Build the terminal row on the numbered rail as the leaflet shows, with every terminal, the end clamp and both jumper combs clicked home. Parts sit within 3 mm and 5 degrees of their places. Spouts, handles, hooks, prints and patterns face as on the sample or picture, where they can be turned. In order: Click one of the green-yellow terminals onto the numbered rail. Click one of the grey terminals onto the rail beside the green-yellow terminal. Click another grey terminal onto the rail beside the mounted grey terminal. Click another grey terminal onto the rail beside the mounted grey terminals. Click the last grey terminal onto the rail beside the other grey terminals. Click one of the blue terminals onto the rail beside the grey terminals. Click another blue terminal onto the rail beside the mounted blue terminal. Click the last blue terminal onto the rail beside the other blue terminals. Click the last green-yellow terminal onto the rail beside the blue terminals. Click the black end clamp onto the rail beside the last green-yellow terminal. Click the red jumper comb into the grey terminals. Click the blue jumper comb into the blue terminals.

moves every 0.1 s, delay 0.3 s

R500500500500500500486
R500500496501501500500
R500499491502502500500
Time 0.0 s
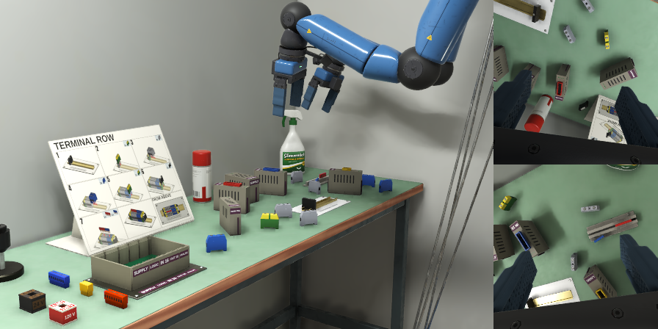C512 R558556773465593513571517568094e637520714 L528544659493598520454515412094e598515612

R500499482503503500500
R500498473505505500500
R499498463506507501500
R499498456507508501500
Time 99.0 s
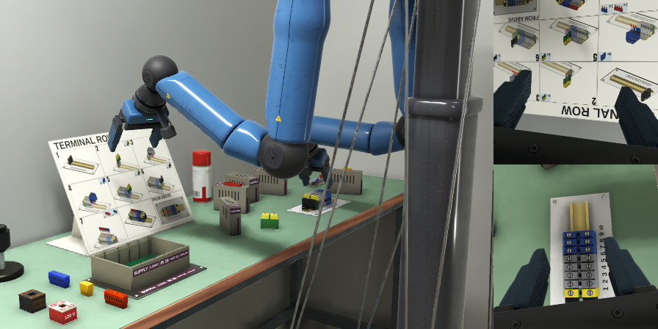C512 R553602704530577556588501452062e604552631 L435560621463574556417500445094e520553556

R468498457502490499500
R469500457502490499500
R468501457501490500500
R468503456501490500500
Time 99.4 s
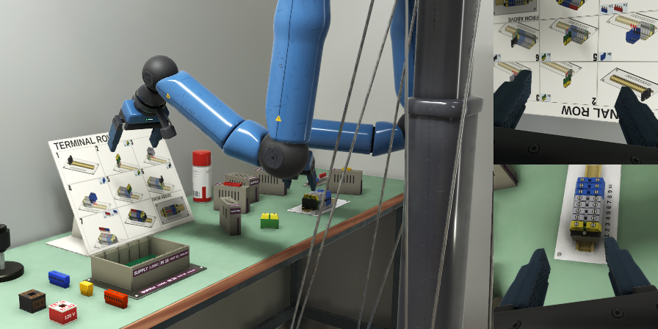C512 R539600685522574563594501466062e605552637 L435560621463574556417500445094e520553556

R470504459502491499500
R477505470502492499500
R486507481501493499500
R494509491500496500500
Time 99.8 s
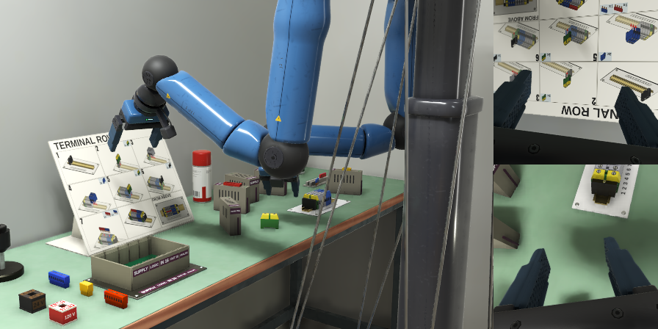C512 R525600666513572568598501481062e596553640 L435560621463574556417500445094e520553556

R498508498
R499505500
hold
hold
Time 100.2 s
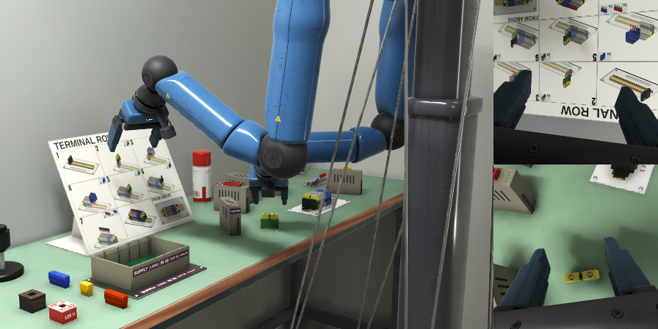C512 R518603657507570571600500490062e590554639 L435560621463574556417500445094e520553556

R500501500
R501505500
R501511501
R500518501
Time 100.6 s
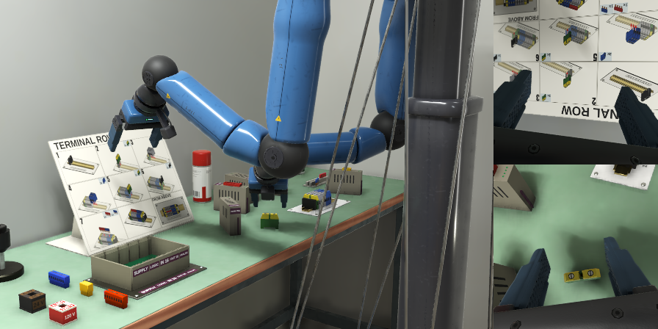C512 R518604657507570571600500490062e590554638 L435560621463574556417500445094e520553556

R500521500
R500516500
R500510500
hold
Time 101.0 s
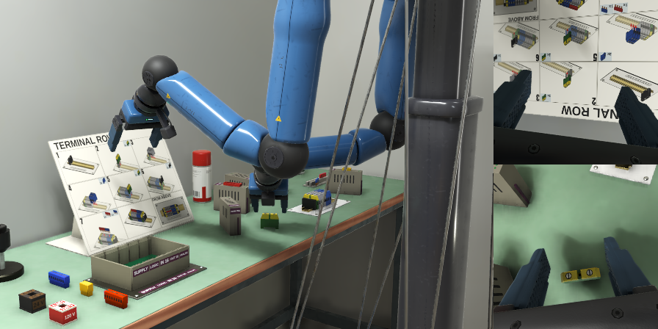C512 R518609657507570571600500490062e589553638 L435560621463574556417500445094e520553556

hold
R501500500499500500460
R501500500499500499460
R500500500500500500460
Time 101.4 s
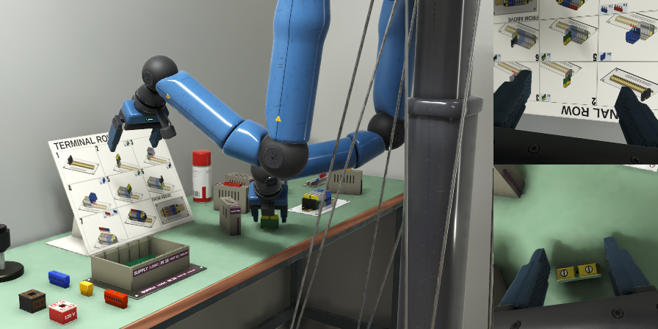C512 R518614657507570571600500490062e588553638 L435560621463574556417500445094e520553556

hold
R500499500500500500460
R500499500500500500490
R500499500500500500490
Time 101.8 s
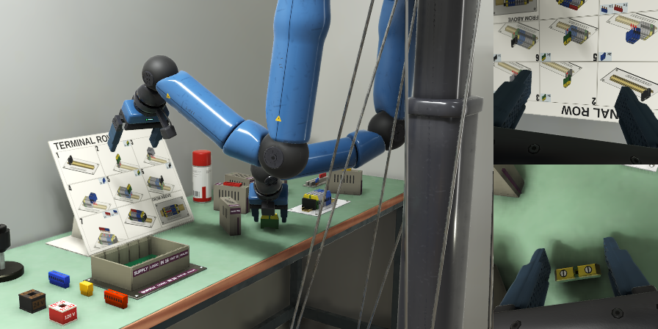C512 R518614657507571570600500490054e588553638 L435560621463574556417500445094e520553556

R500496500500500500490
R501491500
R504488504500502500500
R507485510500505500500
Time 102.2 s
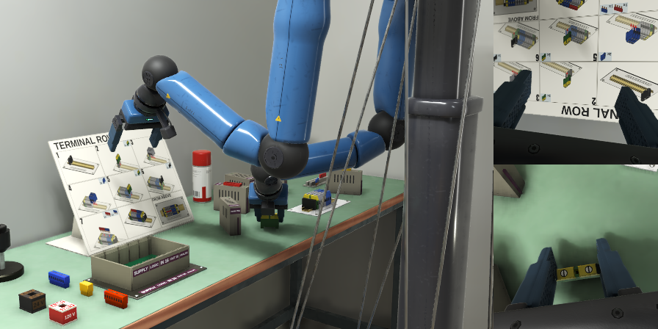C512 R518614657507571570600500490046e588553638 L435560621463574556417500445094e520553556

R516483522500507500500
R525483534501508500500
R529485540501509500500
R530486541501509500500
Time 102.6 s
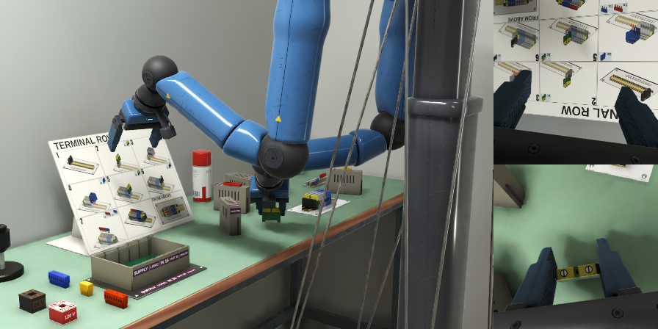C512 R519609659509571570599500487046e590554639 L435560621463574556417500445094e520553556

R530487541501508499500
R530489541501509499500
R530491541501509500500
R530492542501509500500
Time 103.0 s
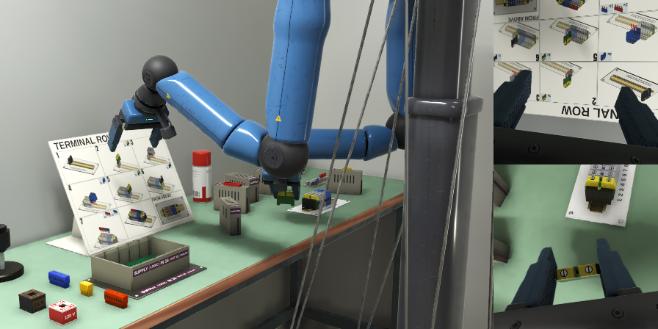C512 R531602675518571568597500474046e600553639 L435560622463574556417500445094e520553556

R531494542501509500500
R530497542501509500500
R530501542501509499500
R529505541500509499500
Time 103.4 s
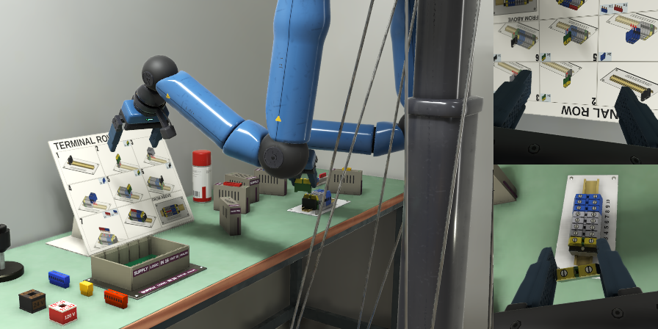C512 R545598694528571565592500461046e606552635 L435560621463574556417500445094e520553556

R525510535500508500500
R519513527501508500500
R511517515501506500500
R503520505
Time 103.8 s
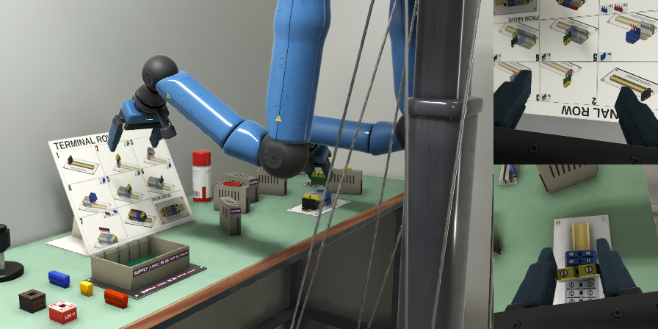C512 R559599712537571560586499448046e603552631 L435560621463574556417500445094e520553556

R500517500
R499511500500500500500
R500505500
hold
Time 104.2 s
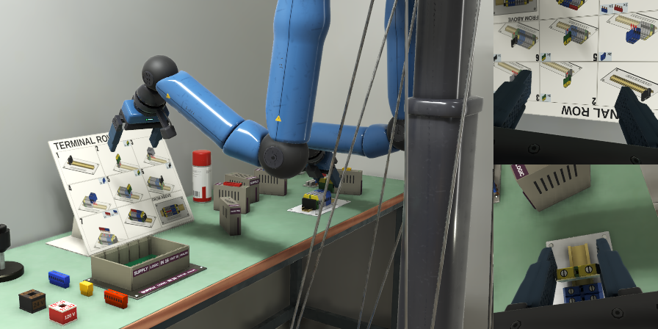C512 R564607719542571557581500441046e598553632 L435560621463574556417500445094e520553556

R500500500
hold
hold
R499502499
R498504498
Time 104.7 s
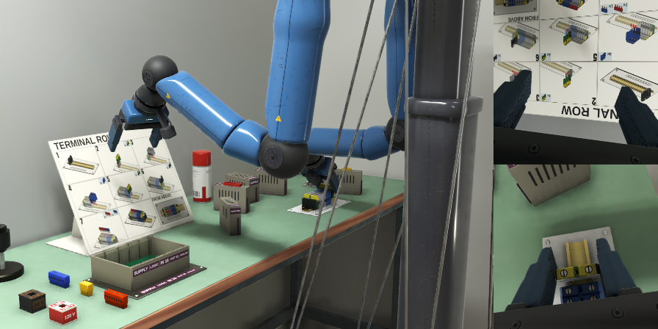C512 R564609719542571557581500441046e598553633 L435560621463574556417500445094e520553556

R498504497
R498504497
R499505498
R499505500
R500505500
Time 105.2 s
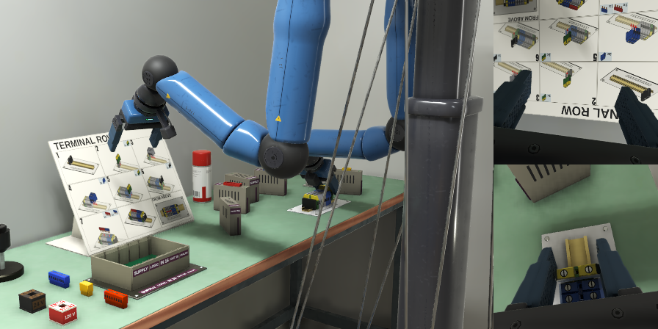C512 R564610718542571557581500441046e598553633 L435560621463574556417500445094e520553556

R500508500
R500508500
R500508500
R500500500
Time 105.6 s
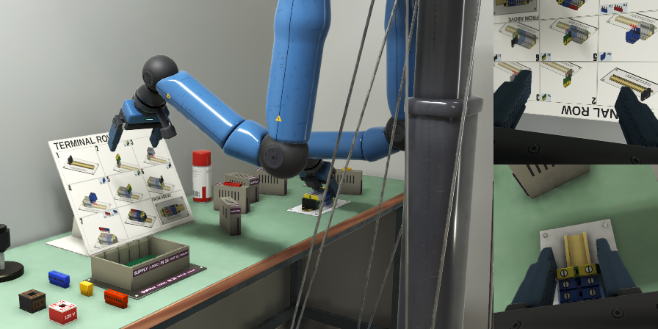C512 R563612718542571557581500441046e598553633 L435560621463574556417500445094e520553556

hold
hold
hold
hold
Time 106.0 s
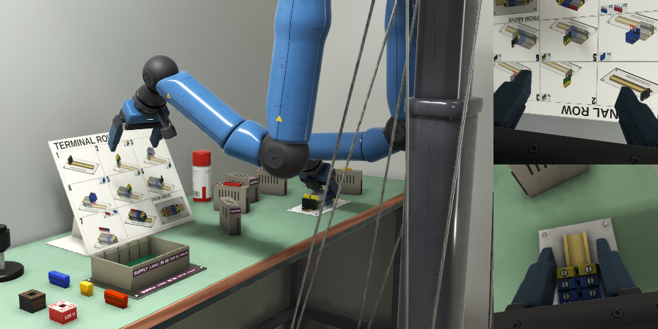C512 R564613718542570557581500441046e598553633 L435561621463574556417500445094e520553556

hold
R499499500
R499498500
hold
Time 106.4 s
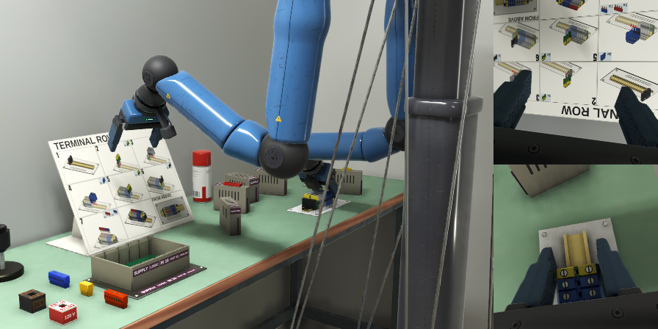C512 R564613718542570557581500441046e598553633 L435560621463574556417500445094e520553556

hold
R500499500
hold
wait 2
R500499500500500500516
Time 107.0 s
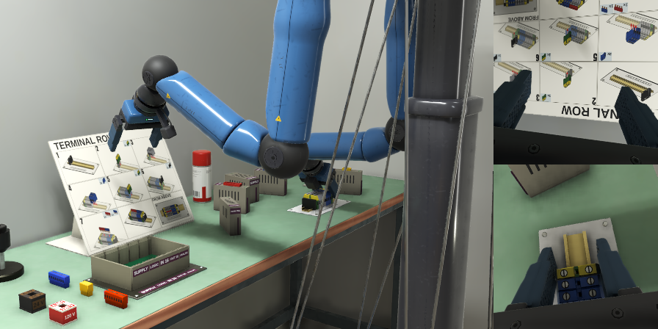C512 R564613718542571557581500441046e598553633 L435560621463574556417500445094e520553556

hold
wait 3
R500501499
R500499499
R500493500
